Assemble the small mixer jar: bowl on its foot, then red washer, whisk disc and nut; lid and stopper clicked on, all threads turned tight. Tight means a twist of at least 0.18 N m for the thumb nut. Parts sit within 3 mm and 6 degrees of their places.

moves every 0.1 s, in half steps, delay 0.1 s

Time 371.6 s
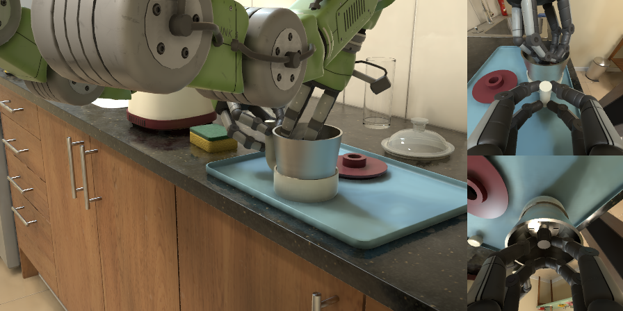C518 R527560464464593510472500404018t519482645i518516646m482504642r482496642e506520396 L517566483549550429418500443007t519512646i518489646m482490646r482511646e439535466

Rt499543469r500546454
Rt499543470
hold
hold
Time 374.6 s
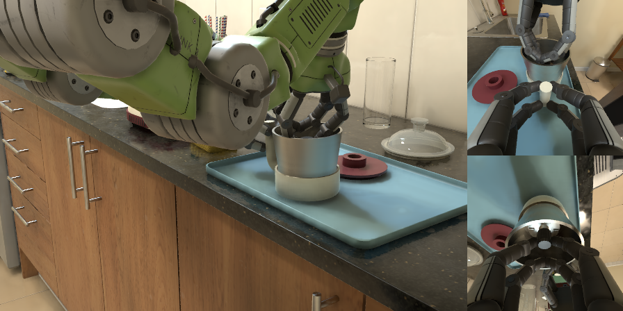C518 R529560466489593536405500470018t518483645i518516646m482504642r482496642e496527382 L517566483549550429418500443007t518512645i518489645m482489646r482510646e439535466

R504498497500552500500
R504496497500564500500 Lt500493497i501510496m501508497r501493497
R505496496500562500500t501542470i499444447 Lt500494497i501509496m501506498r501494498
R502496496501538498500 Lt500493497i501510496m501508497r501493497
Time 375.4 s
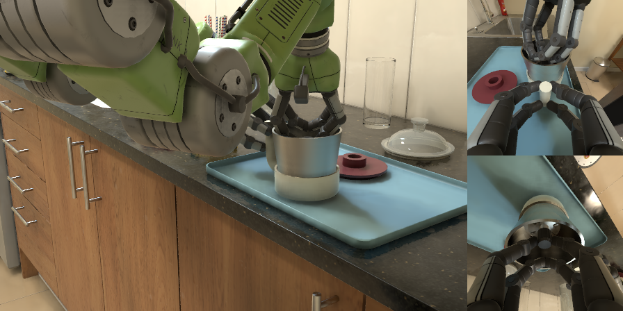C518 R531560466507593537402500519018t519483645i518516646m482504642r482496642e492527379 L517566483549550429418500443007t518511646i518489646m482489646r482510646e439535466

hold
L496498498
Rt499542471i499443446
Rt499534480i499451463m500462469r500539468 Li501512495m501509496r501491496
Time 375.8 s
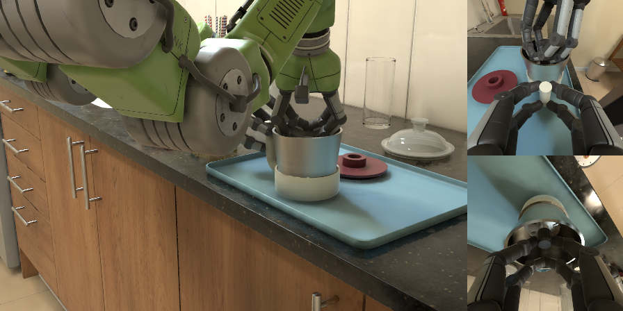C518 R531560466507593537402500518018t519483645i518516646m482504642r482496642e492527379 L516566483549550429418500443007t518511646i518489646m482489646r482510646e439535466

Rt500512495i500480492m500485492r500516492
Rt501500500i500500501m500500501r500500501
Rt501499500i500501500m500501500r500499500
Rt500498499i500501499m500501499r500499499 Lt500495498i501508497m501505498r501495498
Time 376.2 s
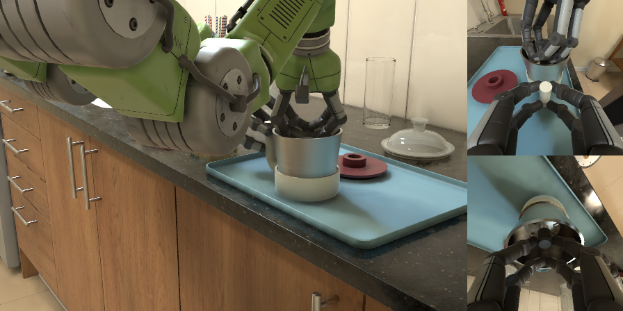C518 R531560466507593537402500518022t519481645i518519647m482507644r482494644e492527379 L516566483549550429418500443007t519511646i518489646m482489646r482510646e439535466

Rt500498499i500501499m500501499r500499499 Li501508497r501495498
Rt500498499i500501499m500501499r500499499 Li501508497m501505498r501495498
Li501508496m501505498r501495498
R497496496500498500500t500499501i500502500m500503501r500497501
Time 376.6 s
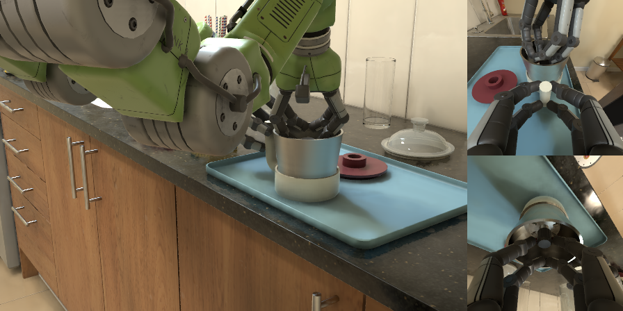C518 R531560466507593537402500518026t519479644i518520646m482508642r482492643e492527379 L516566483549550429418500443007t519512646i518488646m482490646r482510646e439535466

R497482496498488499500m500510502r500489502
R496468495498474499500t499499502m500512503r500488503
R496468495500448500500t499500501i500501500m500511503r500489502
R494480494500426500500r500493502
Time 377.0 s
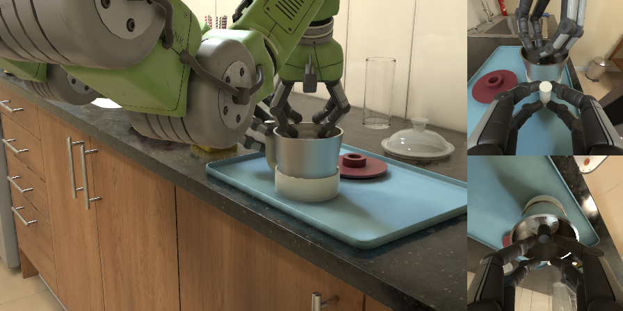C518 R530555466499593537400500498028t519478646i518522646m482518645r482482645e494525380 L516566483549550429418500443007t519512646i518488646m482490646r482511646e439535466

R492490494500414500500m500504501
R490498493499410502500m500502501
R492506494499410502500
R493510496500412500500
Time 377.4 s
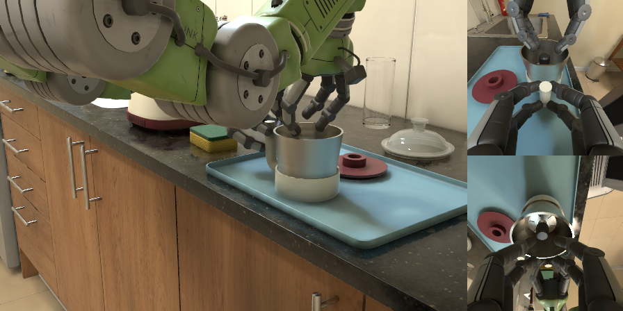C518 R528554464476593529422500437028t518478646i518522646m482522647r482478647e500522387 L516566483549550429418500443007t519512646i518488646m482490646r482511646e439535466

R495514497500412500500
R496516498500416500500e529468543 Li501508497m501505498r501495498e501502503
R496518498500442500500e518474530 Le501504503
R496518498500472500500t500502500i500498500m500497500r500503500e507492513
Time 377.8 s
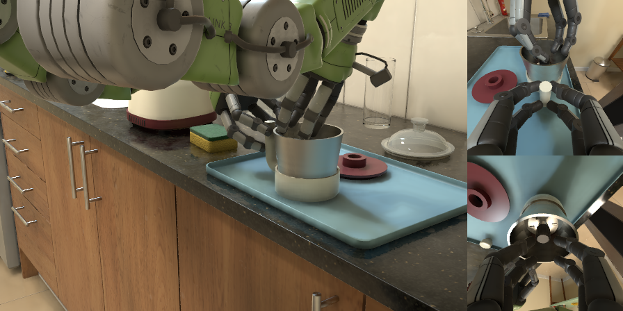C518 R527558464464593512468500405028t518478646i518522646m482522647r482478647e506516395 L517566483549550429418500443008t519512646i518488646m482489646r482511646e439535466

R497514496t500504500i500496500m500495500r500505500e502502505
Rm500495500r500505500
Rt500499500i500496500m500495500r500505500
Rt500498500i500496500m500495500r500505500
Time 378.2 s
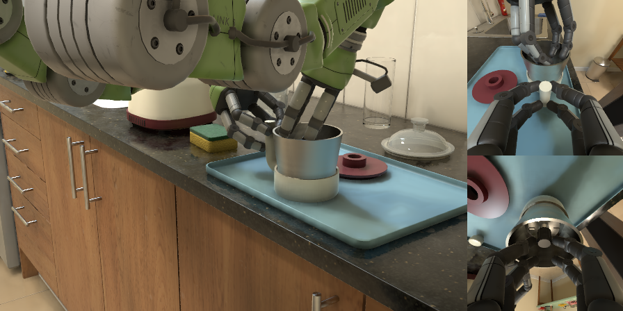C518 R527560464464593511472500404024t518479647i518519646m482518647r482483647e506516395 L516566483549550429418500443008t519512646i518488646m482489646r482510646e439536466

R498498499500500500500i500496500m500495500r500505500
R498498499i500501500m500494500r500505500
Rt500509497i500488495m500488495r500512495
Rt500528487i500463478m500465477r500535477
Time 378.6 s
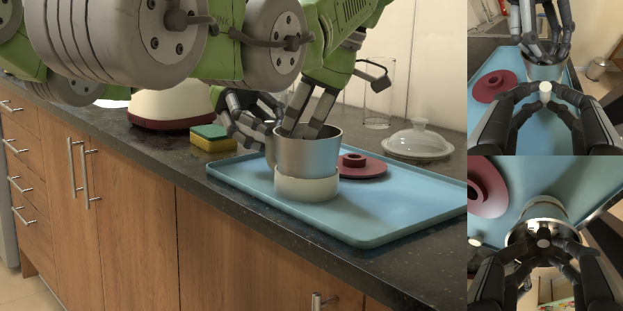C518 R527560464464593510472500404023t518479646i518517646m482510646r482490646e506516395 L516566483549550429418500443007t519512646i518488646m482489646r482511646e439536466

Rt500541474i500447456m500452455r500548456
Rt500544469i500445449m500454452r500546453
Rm500454454
Rm500455455r500545455
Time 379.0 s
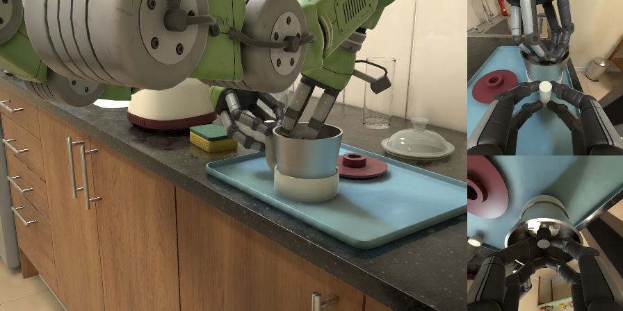C518 R527560464464593510472500404018t518482645i518515645m482504642r482496642e506517395 L516566483549550429418500443007t519512646i518488646m482489646r482511646e439536466

Ri500445449
Rt500542471
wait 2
R500498500501526498500
R502498501501554498500
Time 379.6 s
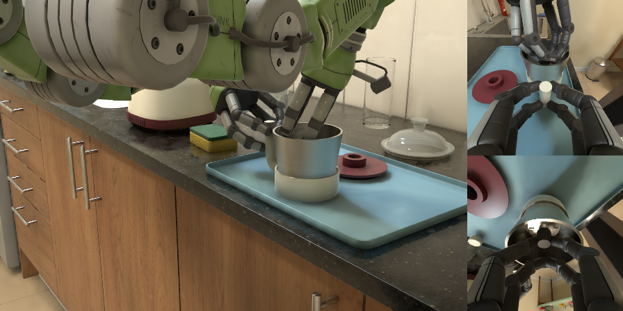C518 R527560464465593513465500406018t518482645i518515645m482504642r482496642e505517394 L516566483549550429418500443007t519512646i518488646m482489646r482511646e439536466

R502498501501566498500
R502496501501566498500 Lt500494497i501509496m501505498r501494498
R503496499500568500500 Lt500493497i501510496m501507498r501493498
R504498500500568500500 Lt500494497i501509496m501506498r501494498
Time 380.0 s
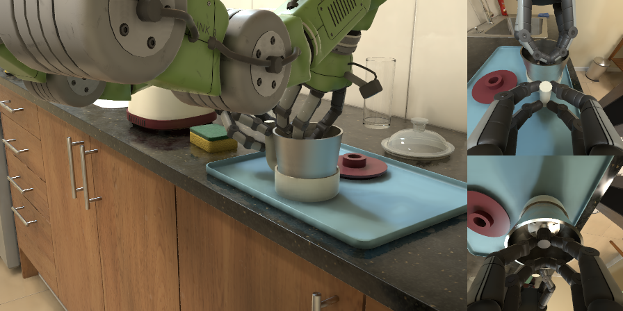C518 R528560465475593528425500434018t518482645i518515645m482504642r482496642e500521387 L516566482549550429418500443007t519512646i518488646m482489646r482510646e439536466

R504498500501566498500 Lt499493497i501510496m501507497r501493497
R504498500501560498500 Li501511495m501508496r501492496
R501496498501538498500 Lt500492496i501512495m501509496r501491496
Lt500492496i501512495m501509496r501491496
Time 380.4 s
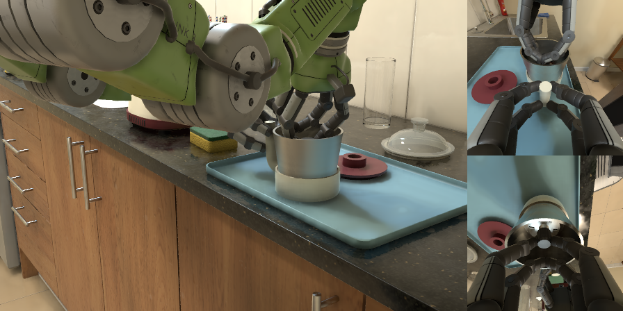C518 R529560466488593536405500469018t518482645i518515645m482504642r482496642e495523382 L517566482549550429417500443007t518511646i518489646m482489646r482510646e439536466

R500498496500502500500 Li501512495m501509496r501491496
Li501512495m501509496r501491496
Li501512495m501509496r501491496
Li501512495m501509496r501491496
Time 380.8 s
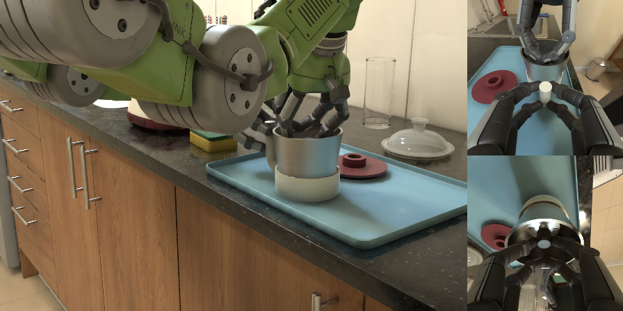C518 R529560466489593536405500470018t518482645i518516645m482504642r482496642e495523381 L517566482549550429417500443007t518511645i518489646m482489646r482510646e439536466

Li501512495m501509496r501491496
Li501512495m501509496r501491496
R499498497498504499500 Li501512495m501509496r501491496
R502498496498526499500 Li501512495m501509496r501491496
R504498497500550500500 Li501512495m501509496r501491496
R505498496501564498500 Li501512495m501509496r501491496
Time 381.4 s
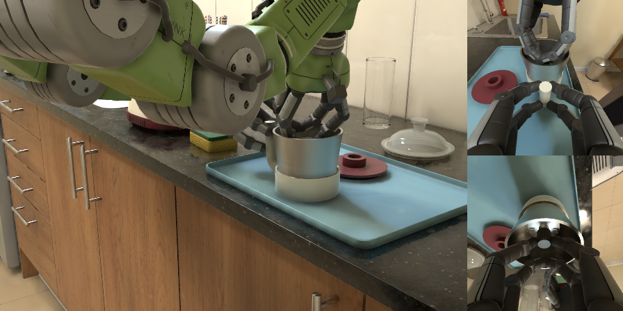C518 R529560466493593537402500483018t518482645i518516645m482504642r482496642e494523380 L517566482549550429417500443007t518511645i518489646m482489646r482510646e439536466

R505496496501562498500 Li501512495m501509496r501491496
R502496496500538500500 Li501512495m501510496r501491496
R502498496498514499500 Li501512495m501509496r501491496
Li501512495m501509496r501491496
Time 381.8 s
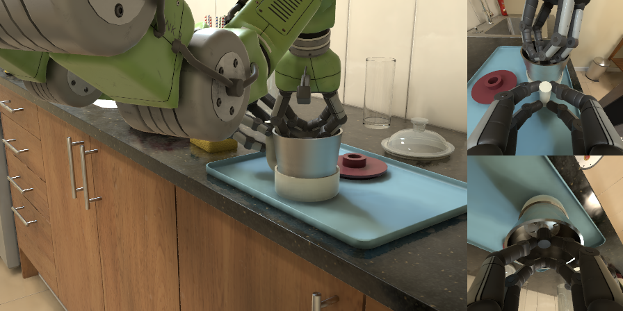C518 R530560466506593537402500518018t518482644i518516645m482504642r482496642e492524378 L516566482549550429417500444007t518511645i518489646m482489646r482510646e439536466

Li501512495m501509496r501491496
Li501512495m501510496r501491496
Li501512495m501510496r501491496
Li501512495m501509496r501491496
